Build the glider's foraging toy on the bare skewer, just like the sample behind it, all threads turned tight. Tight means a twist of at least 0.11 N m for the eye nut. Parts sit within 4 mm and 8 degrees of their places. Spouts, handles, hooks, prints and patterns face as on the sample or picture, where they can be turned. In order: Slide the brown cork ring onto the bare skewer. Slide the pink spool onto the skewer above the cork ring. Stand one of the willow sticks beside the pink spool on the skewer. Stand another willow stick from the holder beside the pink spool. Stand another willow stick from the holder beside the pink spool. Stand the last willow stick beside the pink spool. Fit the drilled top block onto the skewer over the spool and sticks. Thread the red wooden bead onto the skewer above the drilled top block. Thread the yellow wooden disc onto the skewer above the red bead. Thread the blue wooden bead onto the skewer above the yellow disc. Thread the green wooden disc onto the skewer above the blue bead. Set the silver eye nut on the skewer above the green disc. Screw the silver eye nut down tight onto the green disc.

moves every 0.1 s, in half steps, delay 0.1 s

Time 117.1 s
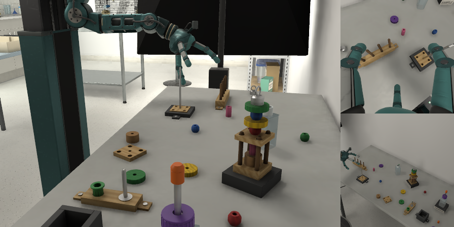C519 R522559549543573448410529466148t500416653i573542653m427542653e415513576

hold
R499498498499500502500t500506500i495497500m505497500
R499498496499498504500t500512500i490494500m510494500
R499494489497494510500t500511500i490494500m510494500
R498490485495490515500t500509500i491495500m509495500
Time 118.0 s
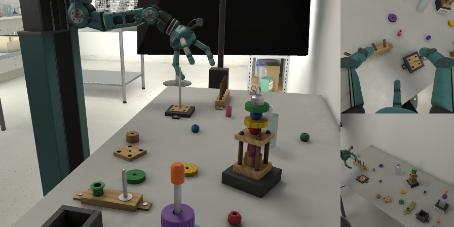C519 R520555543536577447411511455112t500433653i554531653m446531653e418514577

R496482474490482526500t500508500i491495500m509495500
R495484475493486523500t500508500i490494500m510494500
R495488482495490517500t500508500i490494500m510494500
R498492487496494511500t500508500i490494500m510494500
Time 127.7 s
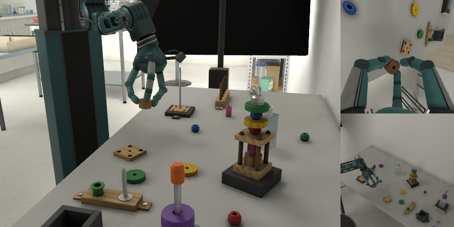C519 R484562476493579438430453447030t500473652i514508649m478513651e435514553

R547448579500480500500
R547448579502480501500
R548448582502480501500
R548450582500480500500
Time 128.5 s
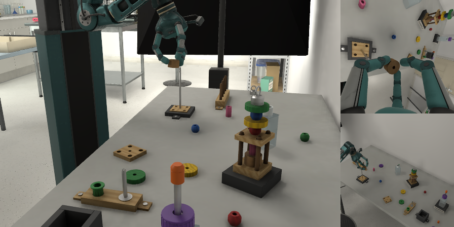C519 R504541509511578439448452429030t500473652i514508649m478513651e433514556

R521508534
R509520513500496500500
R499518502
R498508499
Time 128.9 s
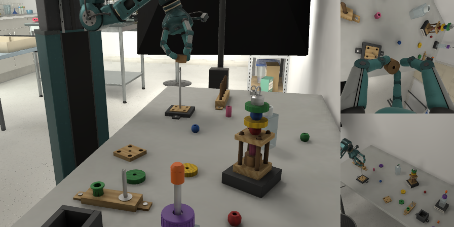C519 R509541517515579440452453426030t500473652i514508649m478513651e435514556

hold
Rm508495497
hold
hold
R499506504
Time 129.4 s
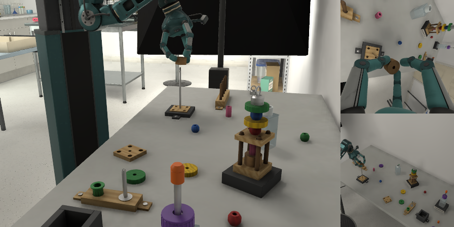C519 R509542517515579440453453426030t500473652i514508649m477513651e434514556

R498512508
R496516505
R499518502
R500526500
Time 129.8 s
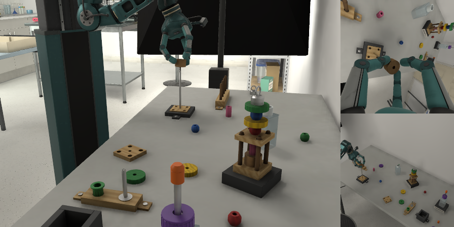C519 R509545518515579440453453426030t500473652i514508649m477513651e433515557

R500538500
R500554500
R500566500
R500574500
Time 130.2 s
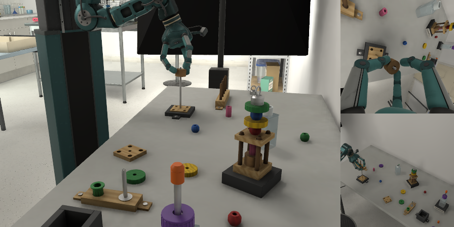C519 R509554518515579440453452426030t500473652i514508649m477513651e431515557

R498576499
R498576501
R499572502
R500560500
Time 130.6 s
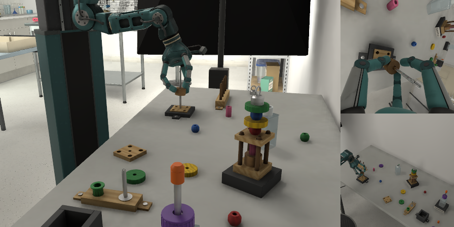C519 R509569518515579440453452426030t500473652i514508649m477513651e428514558

R500546500
R500532500
R500520500
R500510500
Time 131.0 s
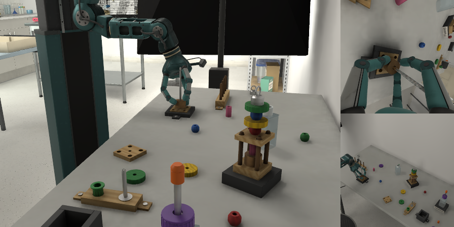C519 R509578518515579440453452426030t500473652i514508649m477513651e429514558

hold
hold
Rt500506498m506496498
R500498500t500502499m502499499
Rt500499500m499500500
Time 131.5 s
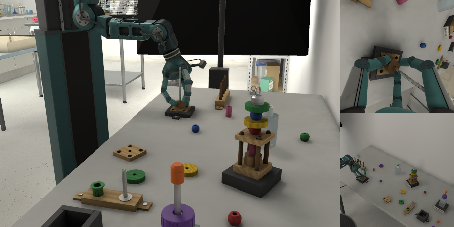C519 R509579518515579440453453426030t500473652i514508649m477513651e429514558

R500496500t500499500i501501500
Rt500498500i502501500m499501500
R500494500t500498500i503502500m498501500
R500486500t500495500i507504501m496503500
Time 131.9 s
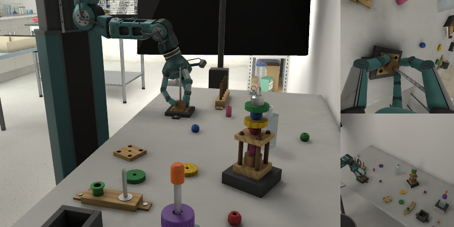C519 R509578518515579440453453426033t500471652i515509649m476514652e429514558

R500470500i511506502
R500442500i510506503
R500414500i508504503m498501501
R500396500
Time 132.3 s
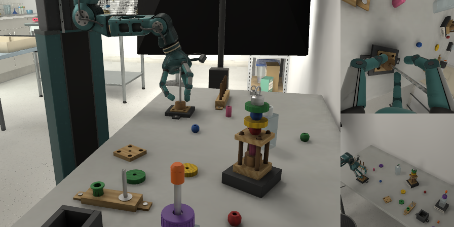C519 R509572518515579440453453426047t500466652i524514650m472516652e428514558

R501388498i503502501
R502390499502504499500
R505400497506508500500
R514432496515518500500
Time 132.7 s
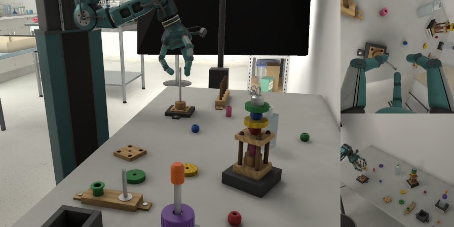C519 R509550518515579441452454426051t500466652i529517652m470517653e431515557

R528468492523526499500
R544504486526530497500
R555526483526530496500
R560536483526530496500
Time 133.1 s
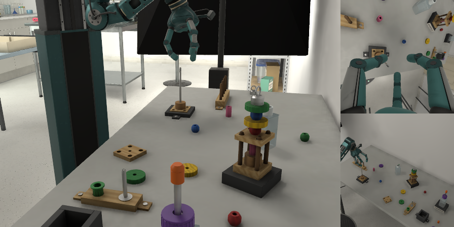C519 R514542517508587451440465428052t500466652i529517652m470517653e442514553

R559538485528530496500
R559536485528530496500
R559536485526530496500
R557536484526530496500
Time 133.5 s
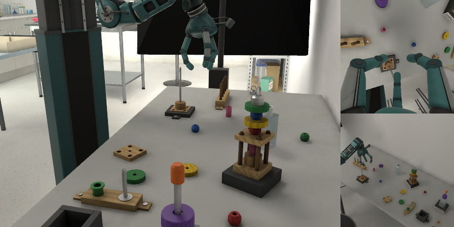C519 R526550514501595468424479438052t500466652i529517652m470517653e454511547

R557536484526530496500
R558536482526528496500
R557538484525528495500
R548542486523526494500
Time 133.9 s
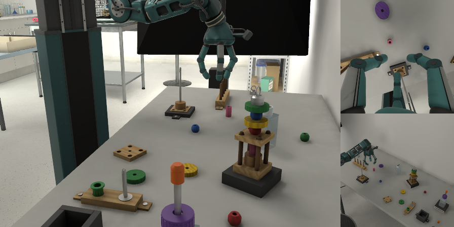C519 R538557511498599486412492453052t500466652i529517652m470517653e465506540

R539546489518520495500
R523544494511512497500
R509534499
R500520500
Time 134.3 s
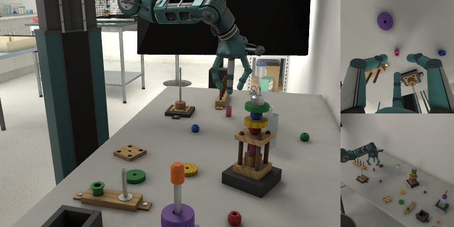C519 R546566509499600500406499466052t500466652i529517652m470517653e472501535

hold
hold
hold
R500510500t500504500i496498500m505497500
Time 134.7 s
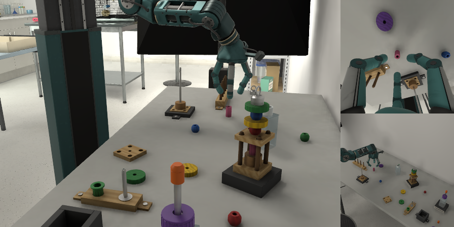C519 R546569509500600500406500466052t500466652i529517652m470517653e473500534

R500520500
R498530499t500504501i496498500m505497500
R498536499t500504501i496498500m504498500
R500538500t500501500i499500500m501499500
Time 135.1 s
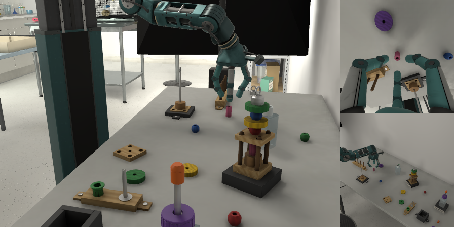C519 R546572509499600500406500466043t500470652i526515652m475515653e473500534

R500534500t500508497i490494496m511494496
R499528502t500502500i498499500m501500500
R500522500t500505499i494497498m506496498
R500512500t500498501i503502502m496502501
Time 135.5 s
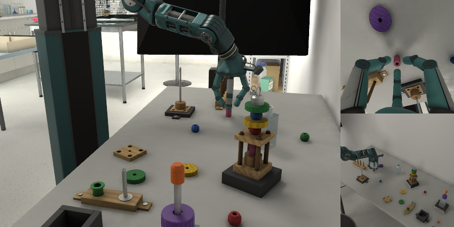C519 R546580509499600500406499466029t500476651i520511651m481511651e475498533

hold
hold
Rm498501501
Rt500502500i498499500m501499501
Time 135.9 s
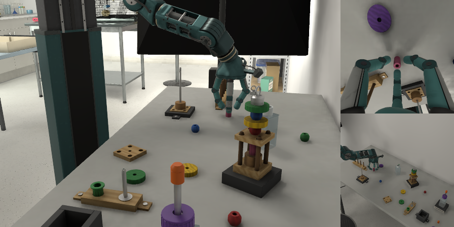C519 R546581509500600500406500466035t500474652i522513652m478513652e476498533

R500502500t500504500i496498500m503498500
Rt500504500i496497500m504498500
R500502500t500504500i496497500m504497500
Rt500504500i496497500m504498500
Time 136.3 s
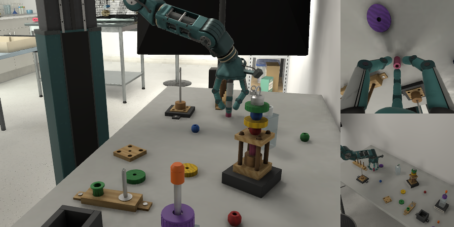C519 R546581509499600500406500466028t500478652i519511653m481511652e476498532

Rt500504500i496497500m504498500
Rt500504500i496497500m504497500
Rt500504500i495497500m504498500
R500498500t500504500i495497500m504497500
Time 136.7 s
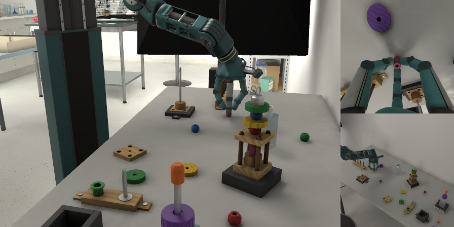C519 R546582509500600500406500466017t500483652i514508653m485508653e476498532

R500490500t500502501i499500500m501500500
R499476502t500502498i496497497m505497497
R495454503t500506497i491495495m509495495
R489434503t500508495i488493493m512493493
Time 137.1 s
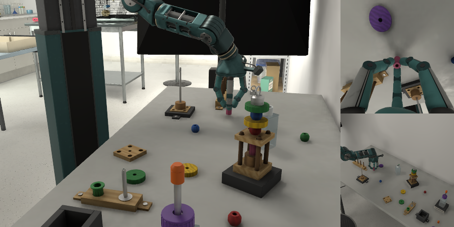C519 R546578510500600500406500466014t500484652i513507653m487508652e475499533

R464426508m511494494
R439426515
R423428518t500507497i490494494
R423428520
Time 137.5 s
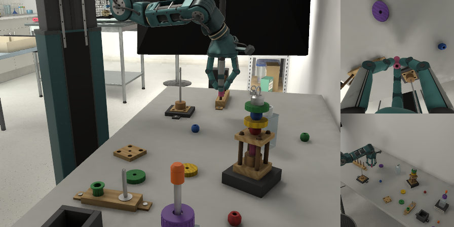C519 R537563512500600500406500466013t500485651i512507652m487507652e465505538

R423428518
R425430519
R425430519
R425432519
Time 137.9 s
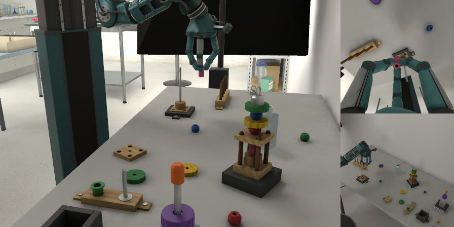C519 R522548516500600500406500466013t500484652i512507652m487507652e453511543

R431448519
R441468515
R464496510
R486514504
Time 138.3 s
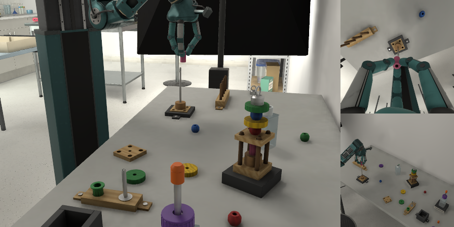C519 R508539519500600500406500466013t500484652i512507652m487507652e445513547

R498516499
hold
hold
hold
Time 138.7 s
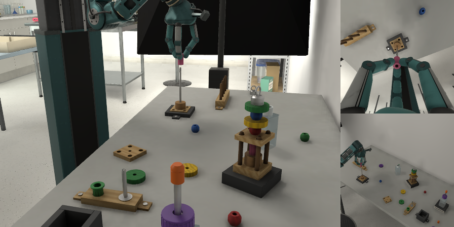C519 R507541519500600500406500466013t500484652i512507652m487507652e444513548

R500508500
R500514500
R498518499
R500520500
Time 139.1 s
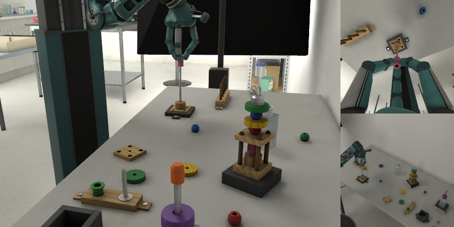C519 R507543519499600500406500466013t500484652i512507652m487507652e443513548

R500532500
R500544500
R500560500
R500570500
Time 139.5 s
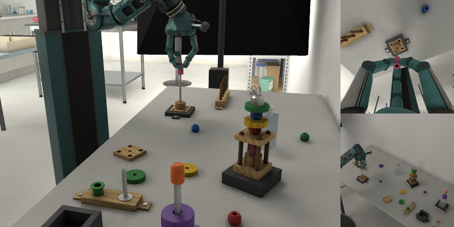C519 R507550519499600500406499466013t500484652i512507652m487507652e441514550

R500578500
R500576500
R500564500
R500550500i491494495m509493495
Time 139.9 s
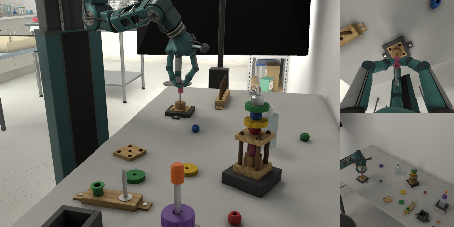C519 R507566519499600500406499466013t500485652i512507652m487507652e439514552

R500534500
R500522500i491494495m509493495
R500510500i491494495m509493495
Ri491493495m509493495
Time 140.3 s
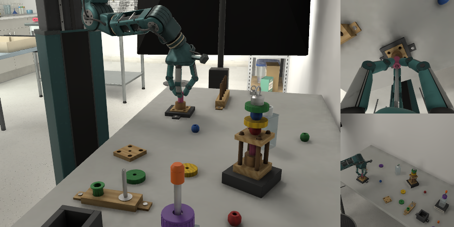C519 R507572519499600500406499466013t500485652i512507652m487507652e438514552

Ri491493495m510493495
R500502500i491493495m509493495
Rt500506497i493495496m507495496
R500500500t500502499i498498499m502498499
Rt500499500i501500500m499500500
R500498500t500499500i501501500
R500496500t500498500i501501500m498501500
R500486500t500498500i502501500m498501500
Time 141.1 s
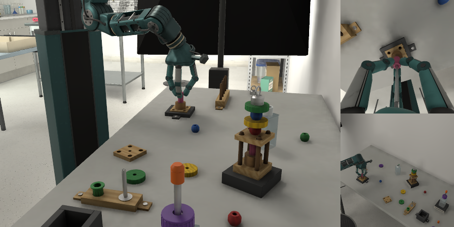C519 R507572519500600500406500466016t500483652i513508652m486508652e438514552

R500470500t500496500i503502500m497502500
R500442500t500497500i504502500m497502500
R500418500i504502500m497502500
R500398500
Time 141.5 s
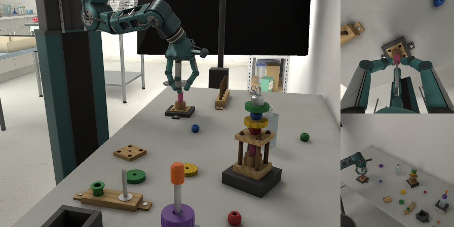C519 R507566519500600500406500466023t500480652i516509652m483510652e438514552

R504396501500498500500
R529422513500494500500t500499501
R557458526502490501500
R581496535501486502500
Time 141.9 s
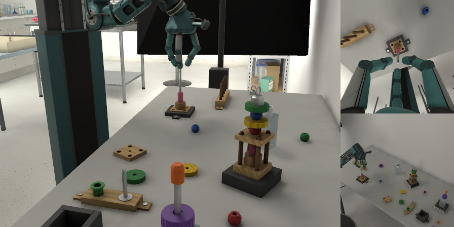C519 R509547520500600500407500465026t500479652i519511652m481511652e442513549

R596520542500486500500
R603532546500488500500
R599534547501488498500
R588538542501490498500
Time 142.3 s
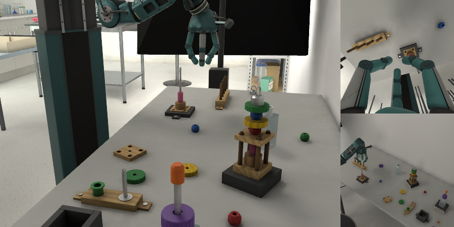C519 R528549528499600500410499456027t500478653i519511652m481511652e455511546

R570544532501490498500
R543542517
R517534507
R502520501
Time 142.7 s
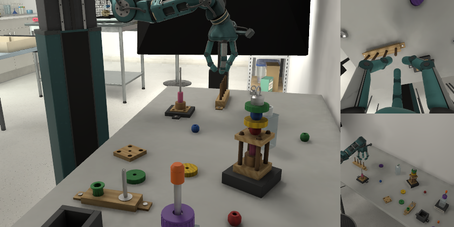C519 R542557535499600500413499450027t500478653i519511652m481511652e465507546

hold
hold
hold
R502512501t500503500i498499500m502499500
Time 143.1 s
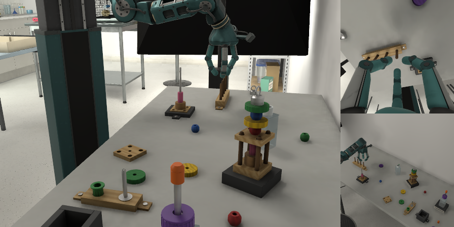C519 R543559535500600500413500450027t500478653i519511652m481511652e465507546

R502524501t500506497i493496497m507496497
R500532500t500502500i498499500m502499500
R500536500t500506498i493496497m507496497
R500534500t500511495i487493493m513493493
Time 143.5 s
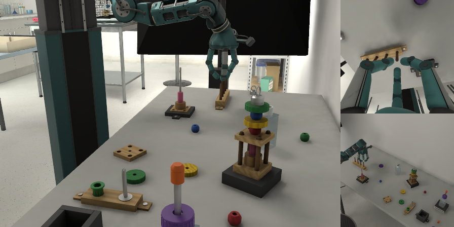C519 R543563535500600500413500450018t500482651i515508651m485508651e465507546

R499528502t500499501i502501501m498501501
R500516500
Rt500492504i509505505m491505505
R500500500
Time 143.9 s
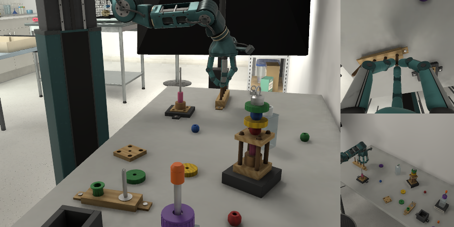C519 R543569535500600500413500450014t500484652i513507651m487507651e465507546

Rt500499500
hold
hold
Rt500503500i497498500m503498500
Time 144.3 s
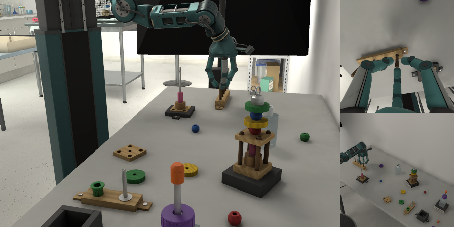C519 R543569535500600500413500450022t500481653i517510653m483510653e465507546

R502502501t500505500i495497500m505497500
Rt500505500
Rt500505500i495497500m505497500
Rt500505500i495497500m505497500
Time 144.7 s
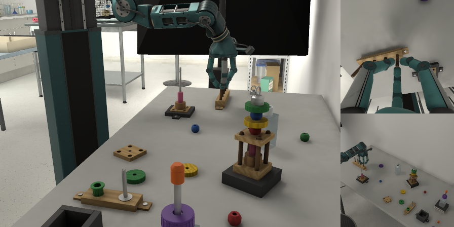C519 R543569536500600500413500450013t500486653i513507653m487507653e465507546

R500498500t500505500i495497500m505497500
R500488500
R500472500t500503498i495497497m505497497
R500448500t500506495i490494493m510495493
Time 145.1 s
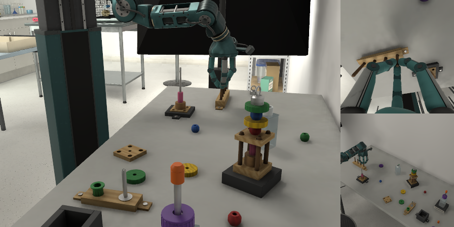C519 R543569536500600500413500450006t500489654i510506654m490506654e465507546

R500430500t500509494i488493491m512493491
R500438500i489493493m511493493
R500456500t500508496
R500478500
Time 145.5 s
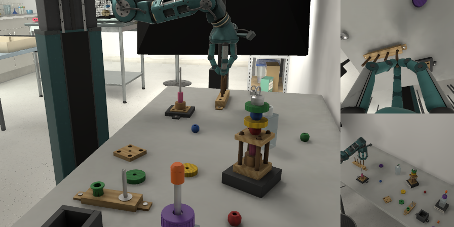C519 R543557536500600500413500450004t500490652i509505652m491505652e465507546

hold
hold
R496498493500502500500
R491496483500506500500
